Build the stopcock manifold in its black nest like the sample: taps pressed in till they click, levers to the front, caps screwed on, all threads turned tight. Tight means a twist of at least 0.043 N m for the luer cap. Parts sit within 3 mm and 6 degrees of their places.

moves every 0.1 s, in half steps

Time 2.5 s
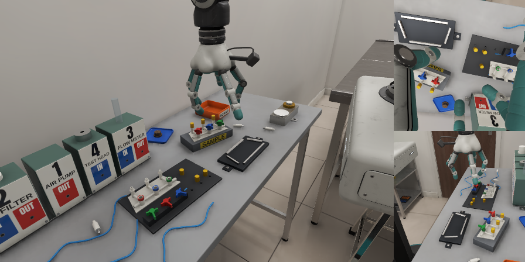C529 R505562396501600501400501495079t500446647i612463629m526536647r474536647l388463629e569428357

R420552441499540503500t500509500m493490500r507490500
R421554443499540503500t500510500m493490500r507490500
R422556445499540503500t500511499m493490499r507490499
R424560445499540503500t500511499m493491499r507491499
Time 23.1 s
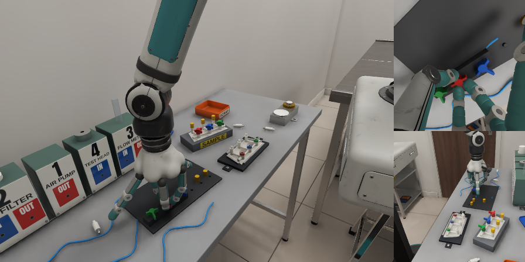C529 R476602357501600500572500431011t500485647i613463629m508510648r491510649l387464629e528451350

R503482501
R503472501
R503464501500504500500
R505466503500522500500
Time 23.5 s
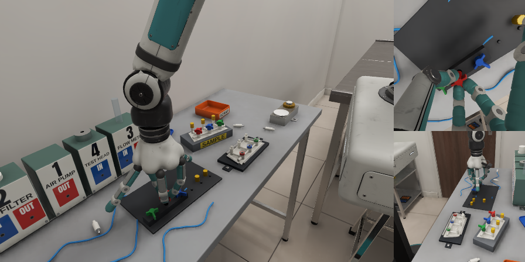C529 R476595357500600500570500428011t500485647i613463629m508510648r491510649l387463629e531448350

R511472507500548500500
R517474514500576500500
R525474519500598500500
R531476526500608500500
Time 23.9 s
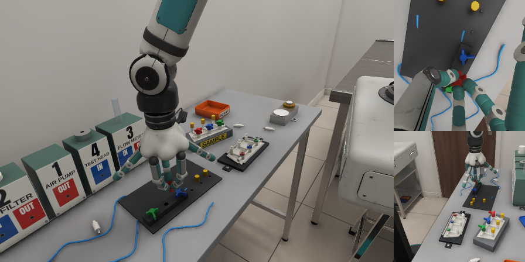C529 R480590360500600500515500401011t500485647i613463629m508510648r491510649l387463629e536444351

R535480531500610500500
R537486532500610500500
R537488532500610500500
R539488532500610500500
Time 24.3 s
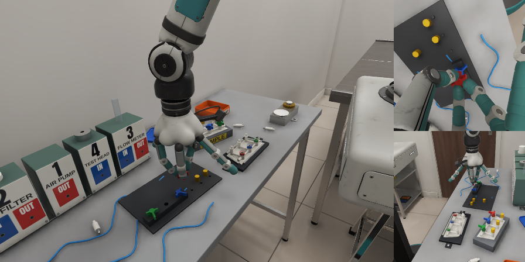C529 R487587367500600500437500422011t500485647i613463629m508510648r491510649l387463629e542440354

R539490532500610500500
R540492533500610500500
R538492534500610500500
R540494533500610500500
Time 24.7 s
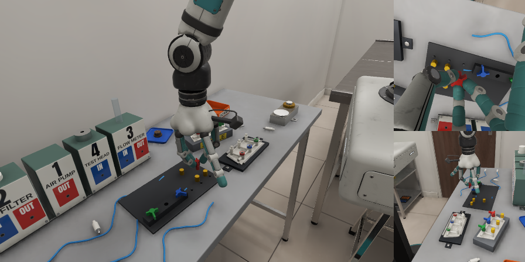C529 R495586374500600500400500495011t500485647i613463629m508510648r491510649l387463629e547437357

R538496534500610500500
R539498532500610500500
R539498532500610500500
R540498533500610500500
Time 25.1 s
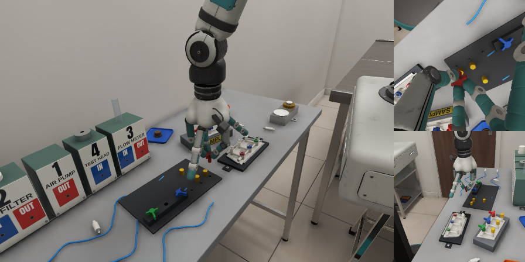C529 R503585381499600500429500571011t500485647i613463629m508510648r491510649l387463629e551436360

R540498533500610500500
R540500533500608500500
R538500534502608499500
R539502532502610499500
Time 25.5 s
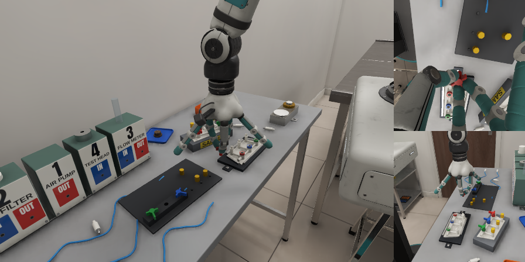C529 R511586388500600501504499600011t500485647i613463629m508510648r491510649l387463629e555435363

R539502532500610500500
R539504532500610500500
R537506532500610500500
R537508532500610500500
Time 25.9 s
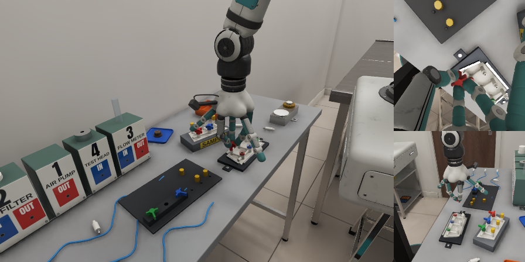C529 R519587395500600500577500564011t500485647i613463629m508510648r491510649l387463629e558435366

R537510532500612500500
R534512529502610499500
R529514524502608499500
R522514516500602500500
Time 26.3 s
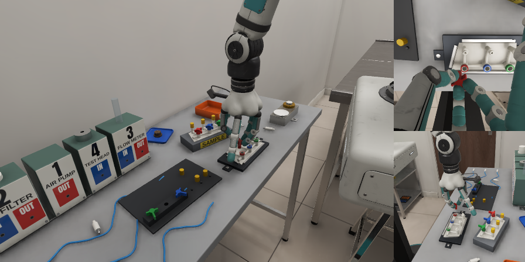C529 R526590401500600500599500486011t500485647i613463629m508510648r491510649l387463629e559436371

R516514512500590500500
R511512507502566499500
R505508503500544500500
R502504499500522500500
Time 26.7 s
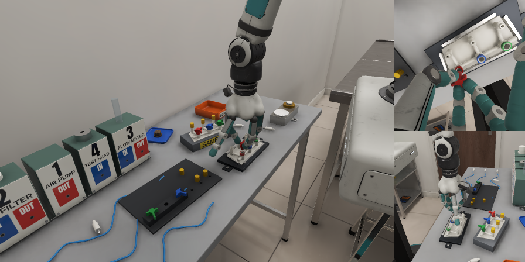C529 R527593403501600500583499445011t500485647i613463629m508510648r491510649l387463629e558437374

hold
hold
hold
R502500499499502503500
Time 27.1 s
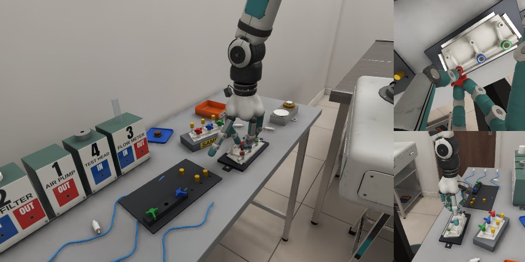C529 R527593402501600500583500444011t500485647i613463629m508510648r491510649l387463629e557437374

R504504499497510505500
R504508499497512505500
R504508499
R504508499
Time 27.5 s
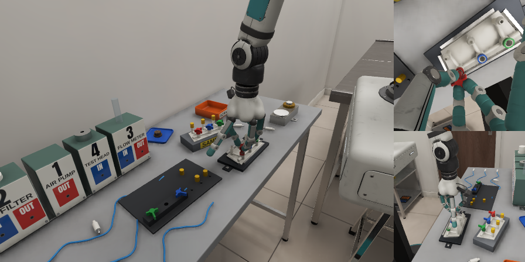C529 R528595402498600499579501439011t500485647i613463629m508510648r491510649l387463629e557438375

R502510499
R502510499
R502508499
R503508501
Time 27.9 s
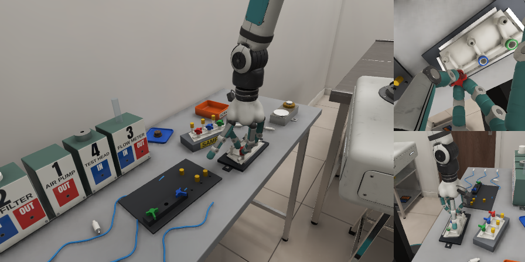C529 R528597402498600499579501439011t500485647i613463629m508510648r491510649l387463629e556439377

R503508501
R502506499
R502502499
hold
hold
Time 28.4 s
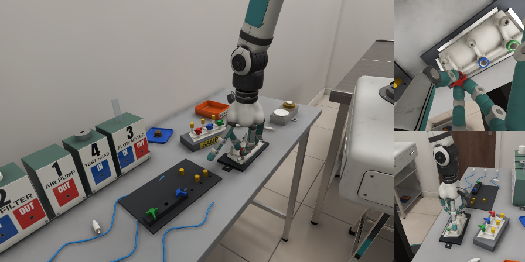C529 R528598402498600499579501439011t500486647i613463629m508510648r492510649l387463629e555440378

Rt500494499m502503500r498503500
hold
Rt500494499m502504500r498504500
Rt500496500m502504500r498504500
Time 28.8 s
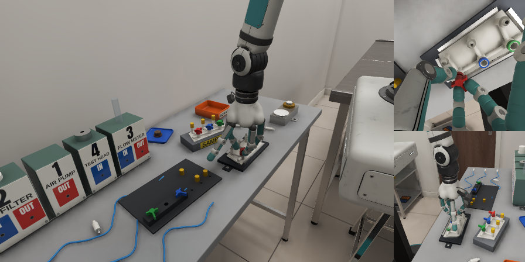C529 R528599402498600499579501439019t500479646i613463629m510513648r490513649l387463629e555441378

Rt500499501m502504500r498504500
Rt500501501m502504500r498504500
Rm502504500r498504500
Rm502503500r498504500
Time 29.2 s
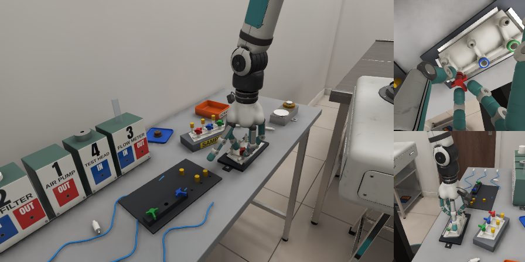C529 R528598402498600499579501439026t500479647i613463629m512517648r487517649l387463629e555441378

Rm503503500r498503500
Rm503503500r497503500
Rm502503500r497503500
Rm502503500r498503500
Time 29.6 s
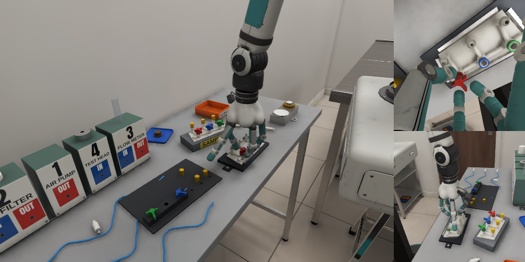C529 R528598402498600499579501439032t500480647i613463629m515520648r484521649l387463629e555441378

Rt500498500m498498499r502497498
R502492499
R502484499t500499500
R502482499
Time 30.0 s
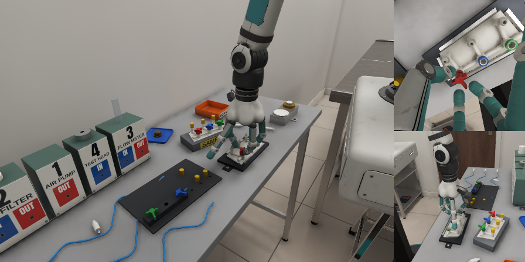C529 R527596402498600499579501439029t500478647i613463629m513518647r487518647l387463629e556439377

R501486502500496500500
R501490502501480497500
R500494500503468497500
R502498499501476497500
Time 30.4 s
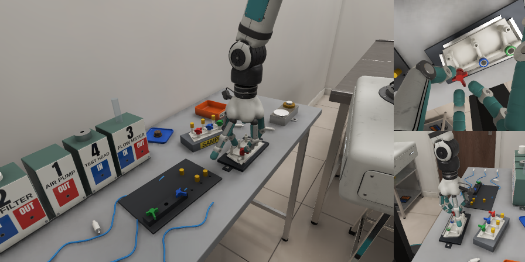C529 R527595402500600500588500452028t500478647i613463629m513518647r487518647l387463629e557438375

hold
hold
R502498499
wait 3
R502500499
hold
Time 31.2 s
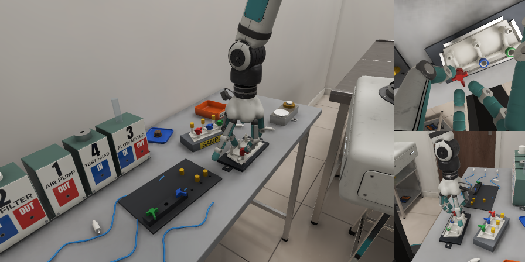C529 R527595402500600499589500454028t500478647i613463629m513518647r487518647l387463629e556439375

hold
R502498499
hold
Rt500504500m497496500r502497500
Rt500505500m497495500r503496500
Rt500505500m496495500r503496500
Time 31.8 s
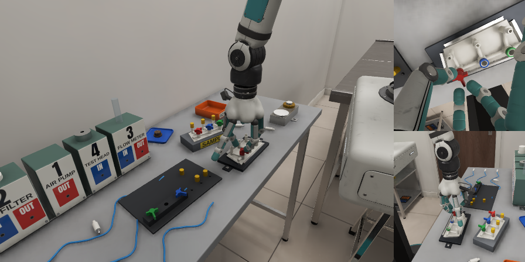C529 R527595402500600499589500454021t500482647i613463629m511515647r489515647l387463629e556439375

Rt500505500m496495500r504496500
Rt500505500m496495500r504496500
Rt500505500m496495499r504495500
Rt500505500m496494499r503495500
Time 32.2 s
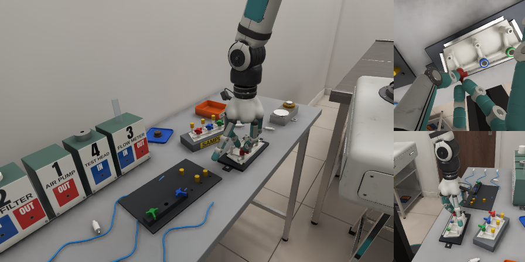C529 R527595402500600499589500454008t500488647i613463629m507509647r492510647l387463629e556439375

Rt500505500m496494500r504495499
R502500499t500505500m495494502r505494501
R502504499t500506500r505494501
R502510499t500507496i499500501m492492496r506493495l501500501
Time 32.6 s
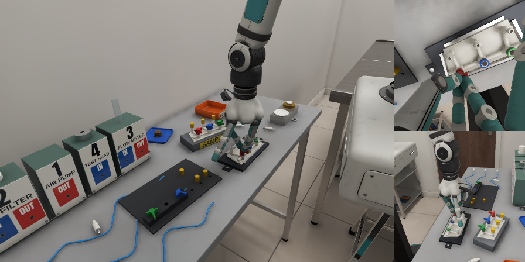C529 R527596402500600499589500454000t500494648i613463629m506505651r493506650l387463629e556439376

R502512499t500516489i497501503m486484489r513485488l504501503
R500512500t500510494i493502506m491491494r510491494l508502507
R500512500t500512493i492502506m490490493r510491494l506502505
R500518500t500521486i493502505m484482486r516484487l506502505
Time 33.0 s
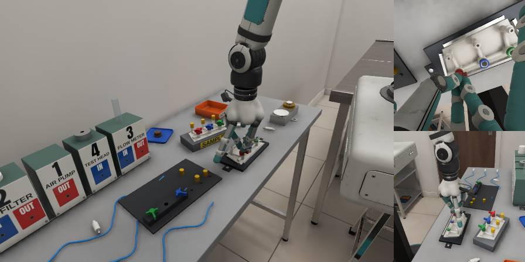C529 R527596402500600500589500454000t500493647i605466636m505502649r493503649l394465635e555439376

R500522500t500528479i494502505m480477480r520479481l506502505
R500524500i494502504l506502505
Ri494502504l505502504
R500526500l502501501
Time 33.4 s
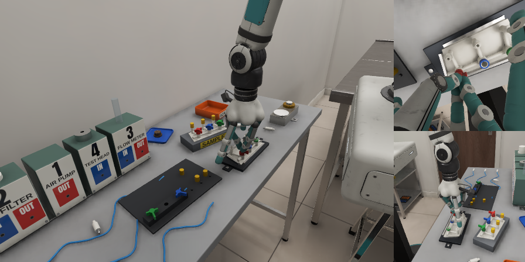C529 R528596402500600500589500453000t500493647i598468641m505502649r494502649l400467640e555440377

Ri495502503
Ri495502503
Ri495502503
Rl497499498
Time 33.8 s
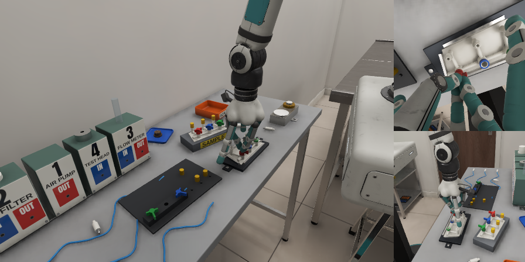C529 R528596402500600500589500453000t500493647i593470644m505502649r494502649l404469643e555440376

R499500503t500524482i500500499m483480484r517483484l495498496
Rt500509491i509497494m493494493r507496492l493498495
R500496500t500491498i516495489m505511497r496511497l488496491
R500484500t500483500m508514498r491518500
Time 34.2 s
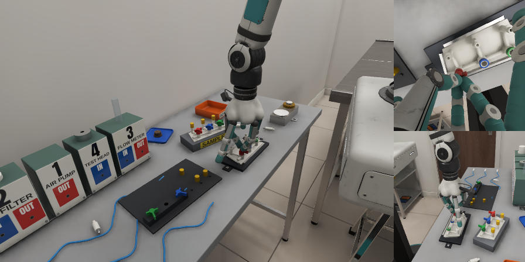C529 R527596402500600499589500453003t500490644i603467637m506506647r492507646l399467639e556439376

R499478498501486502500i511496492m508515498r494514500
R498478494501464502500t500491502i507498494
R493484490500434500500i505498496m503505500l496499497
R485486486500406500500l496499497
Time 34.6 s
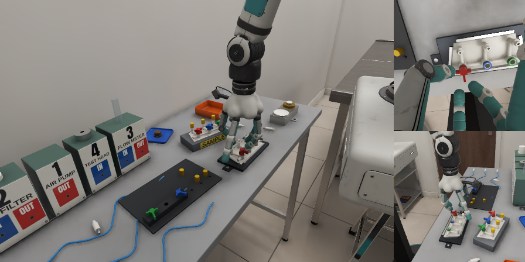C529 R526592401500600500599500489029t500477647i612463629m513518647r487518647l393465634e558437373

R477488482500390500500l496499497
R474490477500386500500l496499496
R471492474500386500500l496499496
R471492474498386501500l497499497
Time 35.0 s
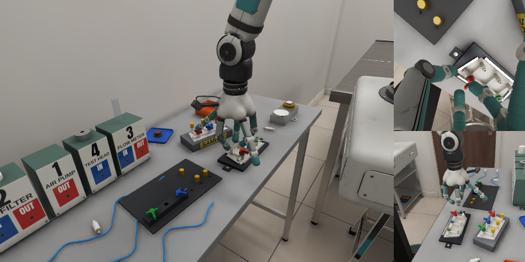C529 R519590396501600500573500568030t500477647i613463629m513518647r487518647l389464630e556436369

R471494474498384501500l498499498
R471496474500384500500
R471496474500386500500
R471496474498386501500
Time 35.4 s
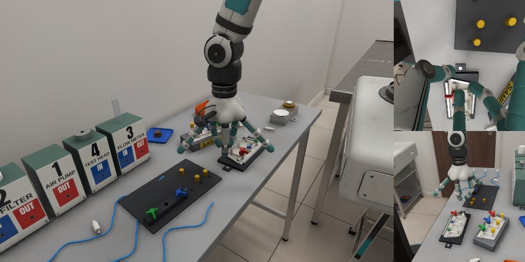C529 R512589390501600500495500600030t500477647i613463629m513518647r487518647l387464629e553436365

R473498473498386501500
R473498473498386501500
R471498474500384500500
R471500474500384500500
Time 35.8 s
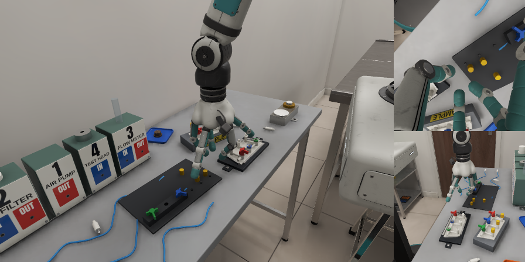C529 R505589384501600501420500560030t500477647i613463629m513518647r487518647l387463629e550437362

R471500474498386501500
R471500474498386501500
R471500474501384502500
R473502473500384500500
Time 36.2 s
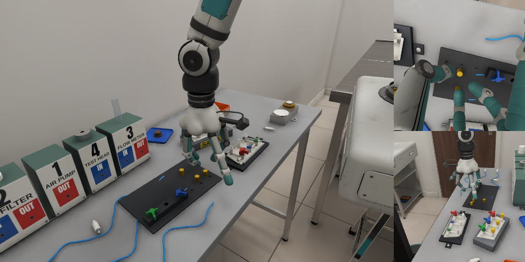C529 R498589378500600501403500477030t500477647i613463629m513518647r487518647l387463629e547438360

R473502473500386500500
R471504476498386501500
R473504475498386501500
R473504475500388500500
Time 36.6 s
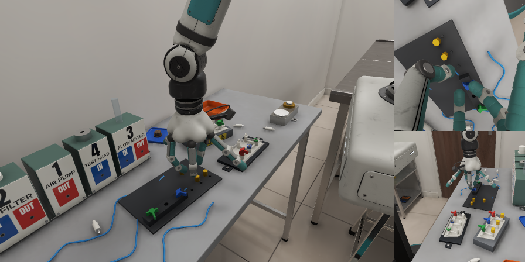C529 R492590372500600500454500411030t500477647i613463629m513518647r487518647l387463629e543440357

R473506475500390500500
R471508476499390503500
R476510478498392501500
R479512481500392500500
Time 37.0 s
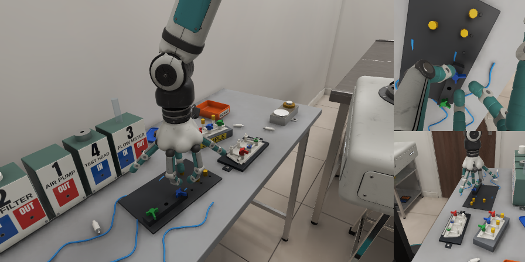C529 R485592367500600500534500406030t500477647i613463629m513518647r487518647l387463629e538443355

R482512483501392502500
R488512487499398503500
R494512494500410500500
R497510499500434500500
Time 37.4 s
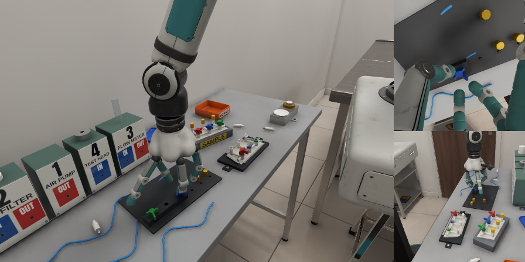C529 R482596364500600500588500452030t500477647i613463629m513518647r487518647l387463629e535445354

R499506498500460500500
R502502499500482500500
hold
hold
hold
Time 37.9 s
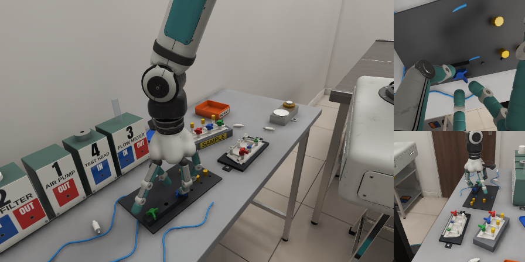C529 R482596364500600500593500464030t500477647i613463629m513518647r487518647l387463629e534446354

R503504501
R504510501
R504514501
R504516501
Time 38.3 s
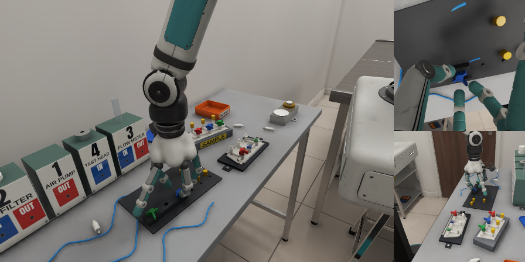C529 R482599364500600500593500463030t500477647i613463629m513518647r487518647l387463629e532448354

R504514501
R504510501
R503506501
R503504501
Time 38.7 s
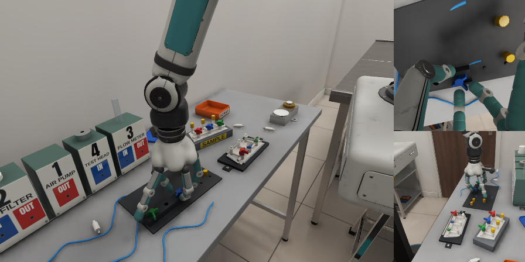C529 R483601364500600500593500463030t500477647i613463629m513518647r487518647l387463629e531449355

hold
hold
hold
Rt500509500m496495500r504495500
hold
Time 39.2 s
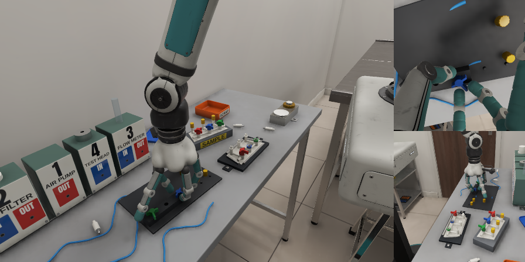C529 R483602364500600500593500463023t500481647i613463629m512516647r488516647l387463629e531449355

Rm496495500r504495500
Rm496495500r504495500
Rm496494500r504494500
Rm496494499r504494499
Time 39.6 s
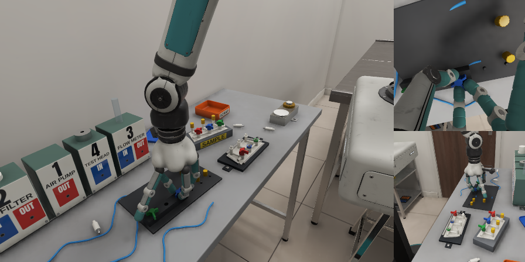C529 R483602364500600500593500463013t500485647i613463629m509511648r491511648l387463629e531449355

Rt500502499m495493498r505493498
Rt500503498m493493496r507492495
Rt500504498r507493496
Rt500505497m494496497r507495496
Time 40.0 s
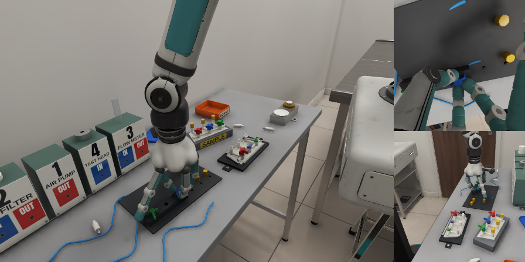C529 R483602364500600500593500463009t500485647i613463629m508508648r492508648l387463629e531449355

hold
hold
R502490499
R503482501
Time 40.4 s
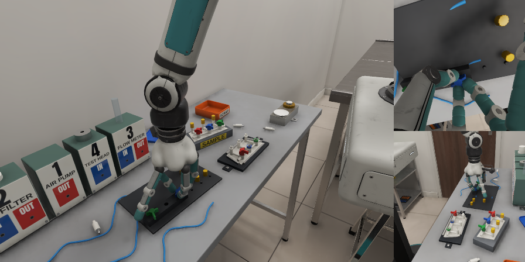C529 R483601364500600500593500463009t500485647i613463629m508508648r492509648l387463629e531449354

R503472501
R503464501499504503500
R503466503499524503500
R509472508500548500500
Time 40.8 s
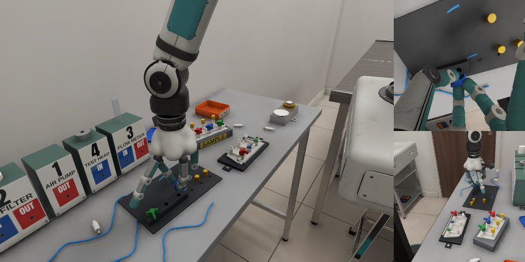C529 R483594364499600500588500452009t500485646i613463629m508508648r492509648l387463629e536445354

R517476514499576498500
R523476518500600500500
R529478524500610500500
R534480527500610500500
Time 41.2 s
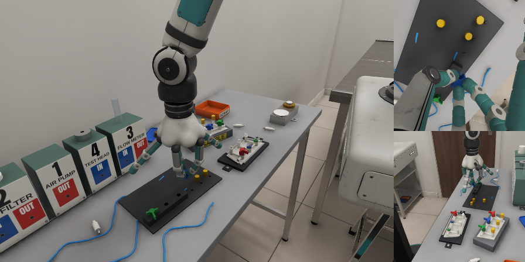C529 R488589369499600500532500405009t500485646i613463629m508508648r492509648l387463629e541441355

R535484531500610500500
R535488531500610500500
R535490531499612498500
R537490530499612498500
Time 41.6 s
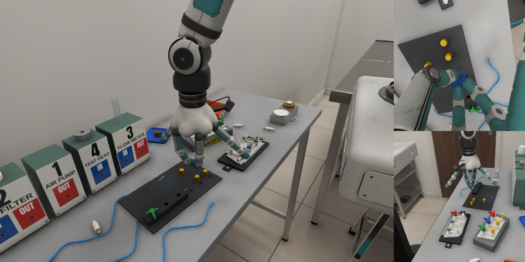C529 R495587375500600500450500413009t500485646i613463629m508508648r492509648l387463629e546438357

R537492530500610500500
R537494532502610499500
R536494533502610499500
R535494531500610500500
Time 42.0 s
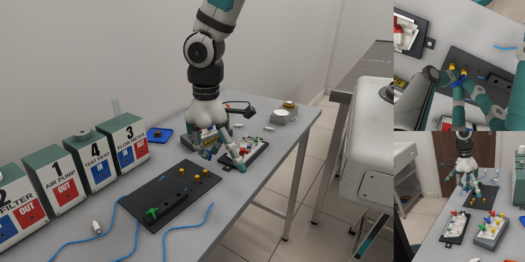C529 R503586382500600501402500479009t500485646i613463629m508508648r492509648l387463629e550436360

R536496533500610500500
R537496532500610500500
R537498530500610500500
R537498530500612500500
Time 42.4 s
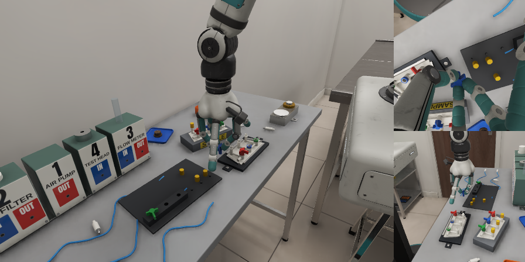C529 R510585389500600500419500558009t500485646i613463629m508508648r492509648l387463629e554435363

R537498532500612500500
R537500532502610499500
R537500530502610499500
R535500531500610500500
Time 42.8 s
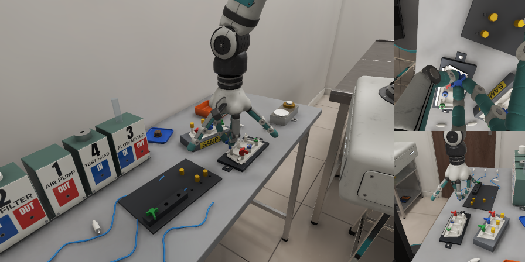C529 R518586396501600500490500599009t500485646i613463629m508508648r492509648l387463629e558434366

R536502533500610500500
R537504532500610500500
R537504530500612500500
R537506530502612499500
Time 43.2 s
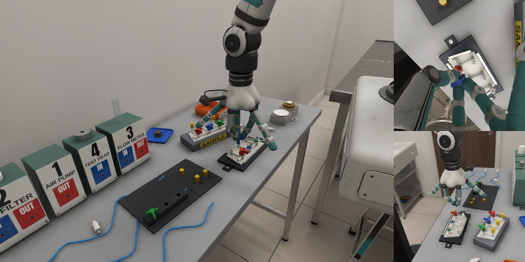C529 R525587403500600499568500574009t500485646i613463629m508508648r492509648l387463629e560435370

R534508529502610499500
R534510529500610500500
R531512526500610500500
R528514523500610500500
